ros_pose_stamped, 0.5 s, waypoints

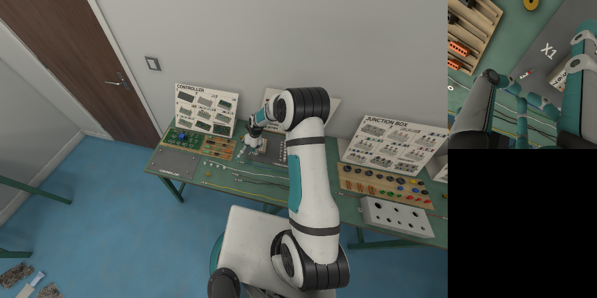R 588 184 919, 0 0 -100, -30 -95 0, 17, tips 0 -17 132, 112 -36 130, 10 13 133, -10 13 133, -111 -37 130. Base. Camera 12 206 1760, 53 14 -83, 25 -97 0
pose: {position: {x: 0.5882, y: 0.1838, z: 0.9195}, orientation: {x: 0.988, y: -0.153, z: 0.000, w: 0.000}}
gripper: {position: 0.0172}
thumb: {thumb_x: 0.0000, thumb_y: -0.0169, thumb_z: 0.1325}
index: {index_x: 0.1116, index_y: -0.0361, index_z: 0.1305}
middle: {middle_x: 0.0099, middle_y: 0.0133, middle_z: 0.1326}
ring: {ring_x: -0.0097, ring_y: 0.0130, ring_z: 0.1325}
little: {little_x: -0.1114, little_y: -0.0365, little_z: 0.1304}
base: {forward: 0.0000, left: 0.0000, turn_left: 0.000}

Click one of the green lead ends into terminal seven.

pose: {position: {x: 0.5884, y: 0.1846, z: 0.8979}, orientation: {x: 0.988, y: -0.153, z: 0.000, w: 0.000}}
gripper: {position: 0.0174}
thumb: {thumb_x: 0.0000, thumb_y: -0.0168, thumb_z: 0.1326}
index: {index_x: 0.1135, index_y: -0.0370, index_z: 0.1285}
middle: {middle_x: 0.0101, middle_y: 0.0136, middle_z: 0.1324}
ring: {ring_x: -0.0103, ring_y: 0.0135, ring_z: 0.1328}
little: {little_x: -0.1138, little_y: -0.0373, little_z: 0.1281}
base: {forward: -0.0001, left: -0.0002, turn_left: 0.000}
